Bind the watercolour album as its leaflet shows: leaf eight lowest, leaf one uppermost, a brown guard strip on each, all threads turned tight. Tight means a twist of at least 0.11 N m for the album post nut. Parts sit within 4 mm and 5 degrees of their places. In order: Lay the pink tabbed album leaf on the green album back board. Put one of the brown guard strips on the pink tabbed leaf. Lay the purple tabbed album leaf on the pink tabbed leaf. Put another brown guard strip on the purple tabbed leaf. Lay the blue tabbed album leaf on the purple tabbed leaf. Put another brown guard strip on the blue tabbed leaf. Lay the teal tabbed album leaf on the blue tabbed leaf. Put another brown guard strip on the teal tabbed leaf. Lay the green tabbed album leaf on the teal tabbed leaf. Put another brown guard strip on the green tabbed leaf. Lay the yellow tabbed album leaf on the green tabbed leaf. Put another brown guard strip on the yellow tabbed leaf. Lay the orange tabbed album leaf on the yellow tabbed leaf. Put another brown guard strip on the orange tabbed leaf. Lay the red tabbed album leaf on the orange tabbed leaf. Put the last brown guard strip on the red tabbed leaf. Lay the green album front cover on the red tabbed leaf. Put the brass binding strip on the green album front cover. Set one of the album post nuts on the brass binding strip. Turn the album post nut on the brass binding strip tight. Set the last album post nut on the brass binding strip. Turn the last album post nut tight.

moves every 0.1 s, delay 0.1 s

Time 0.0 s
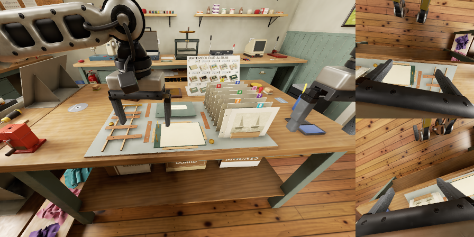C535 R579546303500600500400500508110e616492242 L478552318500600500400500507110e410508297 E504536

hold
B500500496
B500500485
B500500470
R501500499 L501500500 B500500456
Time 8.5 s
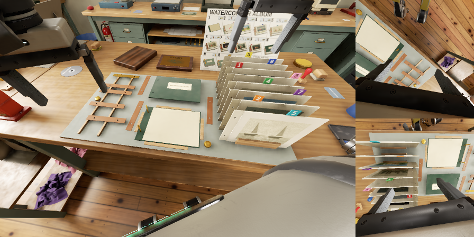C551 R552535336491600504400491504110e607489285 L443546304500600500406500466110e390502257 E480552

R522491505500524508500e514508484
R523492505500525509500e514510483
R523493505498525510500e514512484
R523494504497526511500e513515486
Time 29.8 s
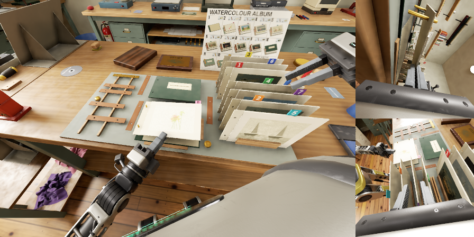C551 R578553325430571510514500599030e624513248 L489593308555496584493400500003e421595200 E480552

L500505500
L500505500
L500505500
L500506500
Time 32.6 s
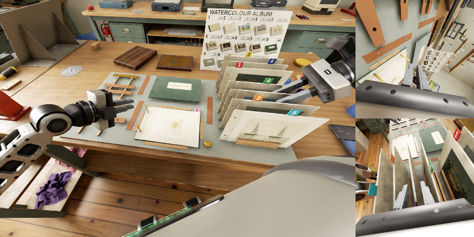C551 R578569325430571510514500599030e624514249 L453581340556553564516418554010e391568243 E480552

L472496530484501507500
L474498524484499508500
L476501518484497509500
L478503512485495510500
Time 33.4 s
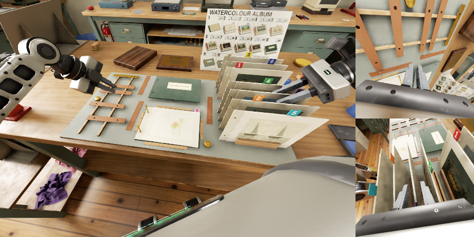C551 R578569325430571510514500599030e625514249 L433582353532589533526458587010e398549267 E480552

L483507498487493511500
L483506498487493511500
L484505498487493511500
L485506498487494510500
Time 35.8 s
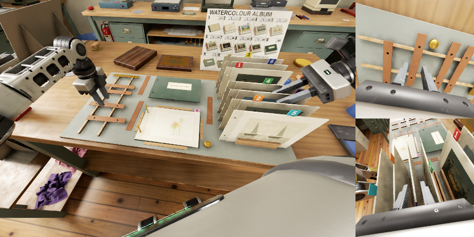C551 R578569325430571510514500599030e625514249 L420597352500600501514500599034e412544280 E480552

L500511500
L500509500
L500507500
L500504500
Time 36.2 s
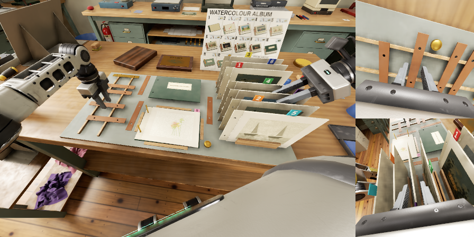C551 R578569325430571510514500599030e625514249 L420602352500600500514500599034e413545280 E480552

hold
hold
R500500500500501500470 L500500500499500500466
hold
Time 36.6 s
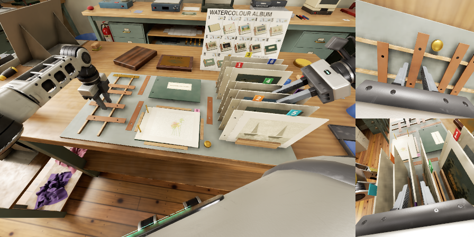C551 R578569325430571511515500599010e625514249 L420603352500600500514500599023e414545280 E480552

hold
hold
R500499500 L500497500
R500495500500500500500 L500489500
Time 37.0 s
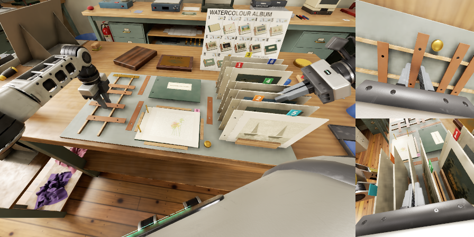C551 R578569325430571510515500599004e624514249 L420602352500600500514500599023e414545280 E480552

R500490500 L501480500500501500500
R500487500 L505473497500505500500
R500483500 L510473495500510500500
R500479500 L513484493500515500500e492494497
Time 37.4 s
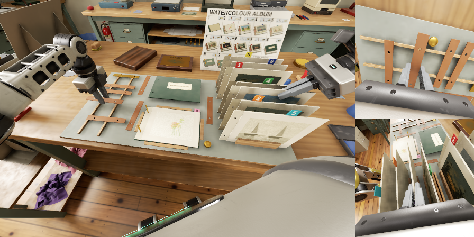C551 R578562325430571510515500599003e624513248 L423591350500600500525500597023e411542279 E480552

R498476501 L515494491500518499500e492498496
R492474501e500501501 L517497490500518499500
R487474502e501503502 L517498491500518500500
R484475502 L517498491500519500500
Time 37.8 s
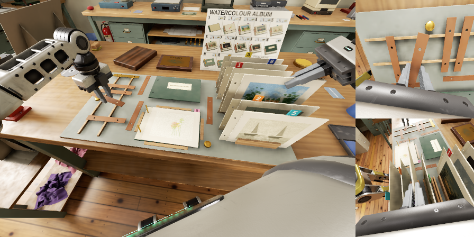C551 R575552325430571511515500599003e624514248 L430590347500600500548500588023e408542278 E480552

R482477502 L517497491500519500500
R481477502 L516497491500518500500
R481477503 L516497491500518500500
R481477503 L517497491499519500500
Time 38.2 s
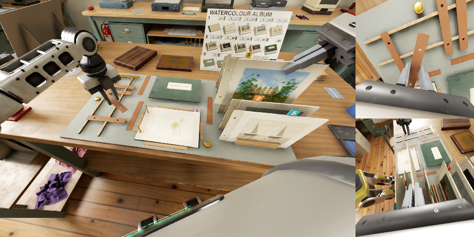C551 R565540327430571510515500599003e625514252 L438588342500600501573500568023e407542277 E480552

R481477503 L517497491499519500500
R482477503 L517497491500518499500
R482477502 L517497491500518499500
R482478502 L517497491500518500500
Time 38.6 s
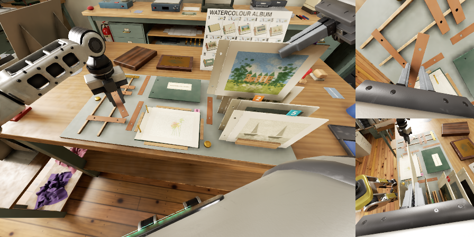C551 R557530328430571510515500599003e624515259 L445587338500600500590500544023e408543277 E480552

R483479502 L517497491500519500500
R485481503 L517497490500519500500
R487482502 L517497490500518500500
R488484502 L517497491500518500500
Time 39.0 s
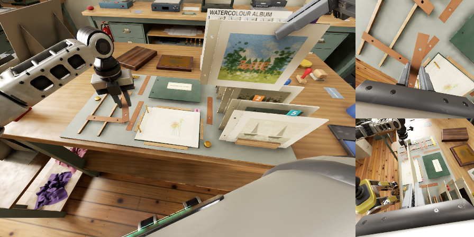C551 R552523329430571510515500599003e623517269 L452586334500600500598500521023e409543278 E480552

R489486502 L516496492500518500500
R490488502 L515497492500517500500
R492490501 L514499493500515499500
R493492501 L511505494500512499500
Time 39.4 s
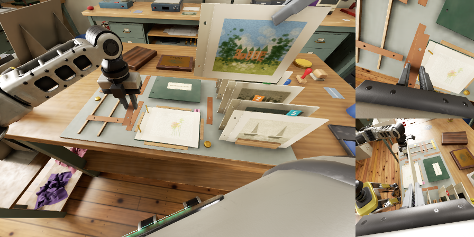C551 R547517329430571510515500599003e621522278 L459585331500600501600500495023e410542279 E480552

R495493501 L508511495500508500500
L504514498500504500500
L501512499500502500500
L500506500
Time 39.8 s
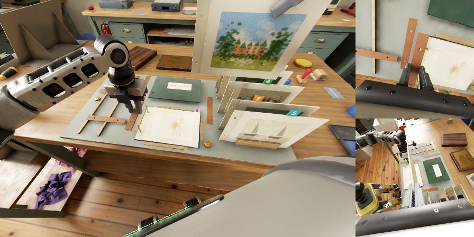C551 R546516330430571510515500599003e620523282 L461590329500600500599500486023e411545278 E480552

L500502500
hold
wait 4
L501500500
L503500500
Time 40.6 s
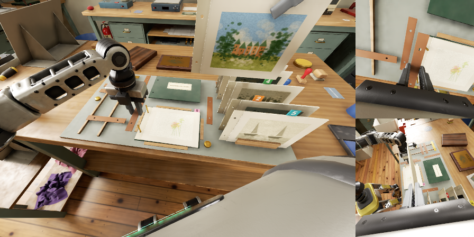C551 R546516330430571510515500599003e620523282 L461590329500600500599500486023e411545278 E480552

L505501500
L505501499
L506501499499500500500
L506501500
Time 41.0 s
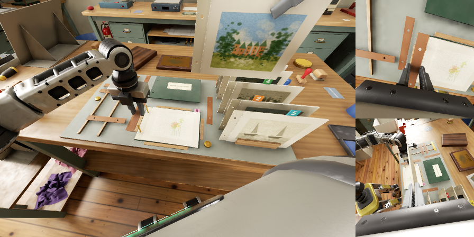C551 R546516330430571510515500599003e620523282 L464591329500600500599500486023e412546279 E480552

L505501500
L505501499
L505502499
L503504500
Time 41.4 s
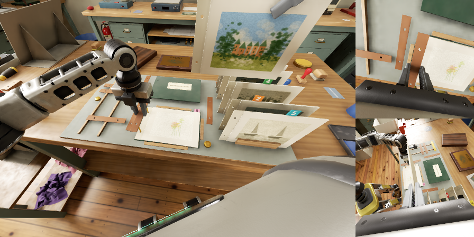C551 R546516330430571510515500599003e620523282 L466591329500600500599500486023e414546280 E480552

L501505500
L500505500
L500505500e500498501
L500505500
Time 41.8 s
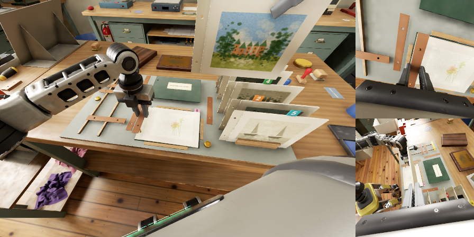C551 R546516330430571510515500599003e620523282 L466594329500600500599500486023e414546280 E480552

L500505500
L500506500
L500506500
L500505500
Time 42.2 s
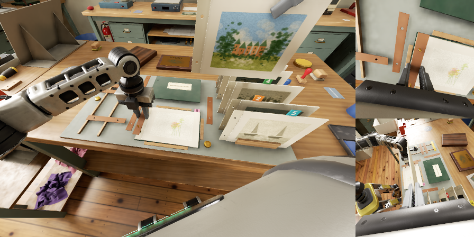C551 R546516330430571510515500599003e620523282 L466596329500600499599500486023e414547279 E480552

L500505500
L500505500
L500506500
L500506500
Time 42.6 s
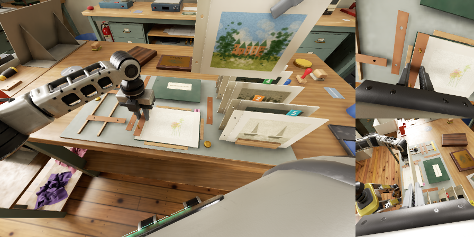C551 R546516330430571510515500599003e620523282 L466598329500600500599500486023e414548279 E480552

L500506500
L500505500
L500505500
L500505500
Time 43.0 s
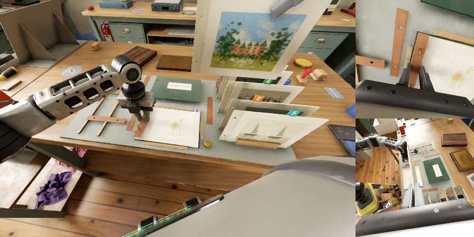C551 R546516330430571510515500599003e620523282 L466601329500600500599500486023e414549279 E480552

L500505500
hold
hold
hold
L500501500500500501510
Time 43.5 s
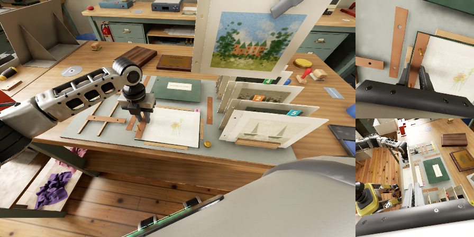C551 R546516330430571510515500599003e620523282 L466602329500600500599500486023e414550279 E480552

hold
hold
hold
hold
hold
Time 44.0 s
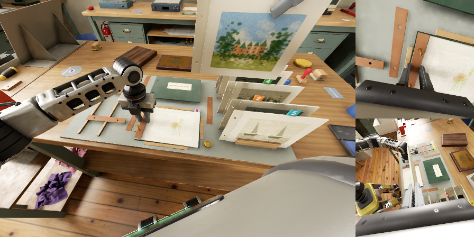C551 R546516330430571510515500599003e620523282 L466602329499600500599501486023e415550279 E480552

hold
hold
L501497500
L501486500
R499500500 L500473500500500499500
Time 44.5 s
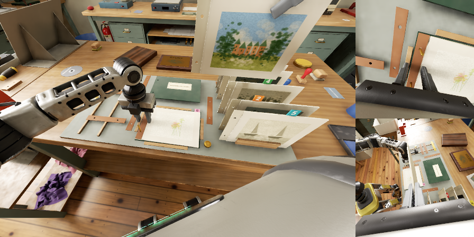C551 R546516330430571510515500599003e620523282 L466601329499600500599500486033e415549279 E480552

R497501502497501501500 L501464500501499498500
R494503505494501501500 L504464500503497496500
R493505508492501502500 L510477501506494492500
R492506510490501503500 L513491502509492489500
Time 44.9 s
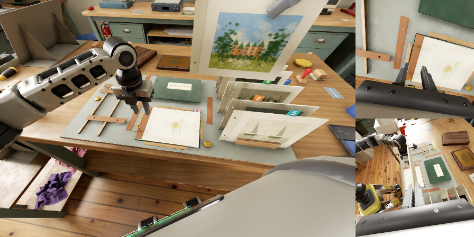C551 R544517331429570507515506599003e618526287 L468586329505600504599496489033e412544279 E480552

R491506511488501503500 L514497501510491488500
R489507512488502503500 L515497501509492487500
R489507512488502503500 L514496502509492487500
R490506511488502503500 L514496502510491487500
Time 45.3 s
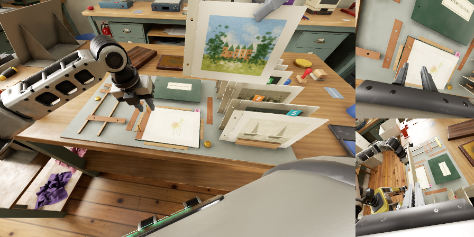C551 R539520337425566494517527595003e612530295 L475584330524595521597475501033e407550274 E480552

R490506511488502503500 L514496501510491488500
R489506512487502503500 L514495501510491488500
R489506512487502503500 L514495501510491487500
R490507511488502503500 L513495502509492487500
